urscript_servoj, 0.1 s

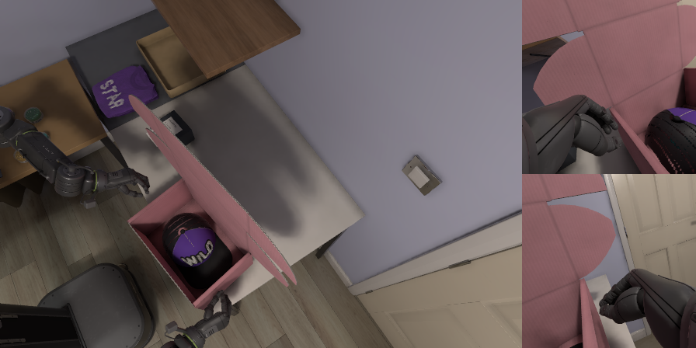R joints 15 58 -24 97 40 -14 84, 603 -323 151, 55 69 -47, 82 -55 16, 0, tips 13 35 104, 18 43 106, 4 41 105, -11 42 102, -24 44 92. L joints 75 44 -84 117 28 -62 96, 557 59 202, 25 -38 -89, -97 -8 -24, 10, tips 13 -27 105, 20 -48 106, 5 -51 106, -8 -34 55, -18 -33 50. Torso joints 714. Base. Camera 655 -450 1169, 22 34 -91, 84 -55 0
servoj([0.2585, 1.0184, -0.4198, 1.6905, 0.7050, -0.2525, 1.4697]) # right
rq_move(255) # right
set_thumb([0.013, 0.035, 0.104]) # right
set_index([0.018, 0.043, 0.106]) # right
set_middle([0.004, 0.041, 0.105]) # right
set_ring([-0.011, 0.042, 0.102]) # right
set_little([-0.024, 0.044, 0.092]) # right
servoj([1.3108, 0.7606, -1.4726, 2.0493, 0.4963, -1.0900, 1.6699]) # left
rq_move(223) # left
set_thumb([0.013, -0.027, 0.105]) # left
set_index([0.020, -0.048, 0.106]) # left
set_middle([0.005, -0.051, 0.106]) # left
set_ring([-0.008, -0.034, 0.055]) # left
set_little([-0.018, -0.033, 0.050]) # left
set_torso([0.714])
set_base([0.000, 0.000, 0.0000])

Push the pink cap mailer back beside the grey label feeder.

set_thumb([0.013, 0.039, 0.103]) # right
set_index([0.017, 0.040, 0.105]) # right
set_little([-0.023, 0.045, 0.092]) # right
servoj([1.1037, 0.8129, -1.4075, 2.1251, 0.1655, -1.1147, 2.0310]) # left
rq_move(255) # left
set_thumb([0.013, -0.032, 0.105]) # left
set_index([0.020, -0.041, 0.105]) # left
set_middle([0.005, -0.045, 0.106]) # left
set_little([-0.017, -0.033, 0.050]) # left
